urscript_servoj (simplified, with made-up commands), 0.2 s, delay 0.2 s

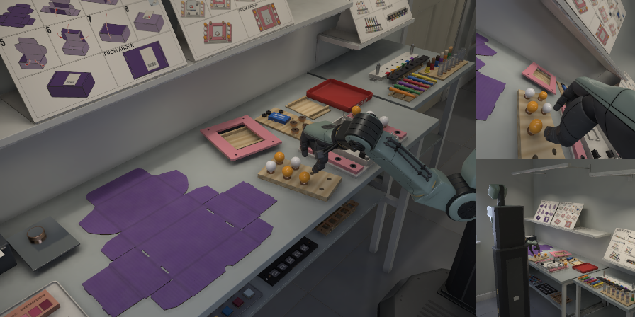R joints 43 16 117 -50 -102 44, 337 -466 887, -11 -25 -96, -36 -89 28, 25, tips 19 26 148, 20 87 150, 8 52 89, -13 48 80. Torso joints 534. Base. Camera 1216 152 1623, -57 -59 -57, -71 71 -2
servoj([0.7558, 0.2776, 2.0451, -0.8672, -1.7743, 0.7655])
rq_move(199)
set_thumb([0.019, 0.026, 0.148])
set_index([0.020, 0.087, 0.150])
set_middle([0.008, 0.052, 0.089])
set_ring([-0.013, 0.048, 0.080])
set_torso([0.534])
set_base([0.000, 0.000, 0.0000])

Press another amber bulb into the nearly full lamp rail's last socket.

servoj([0.7313, 0.2950, 2.0164, -0.8553, -1.7555, 0.7754])
rq_move(200)
set_thumb([0.020, 0.026, 0.148])
set_base([0.000, 0.000, 0.0002])
